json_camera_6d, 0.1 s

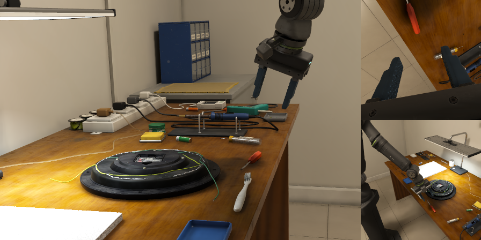R 205 -51 1145, -18 85 50, -86 -38 33, 60. Camera 326, -5 -98 -19
{"arm": {"position": [0.205, -0.051, 1.145], "rotation": [-0.470, 0.373, -0.800, -0.863, -0.382, 0.330], "gripper": 0.060}}

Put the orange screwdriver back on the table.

{"arm": {"position": [0.209, -0.056, 1.138], "rotation": [-0.480, 0.382, -0.790, -0.857, -0.396, 0.329], "gripper": 0.060}}
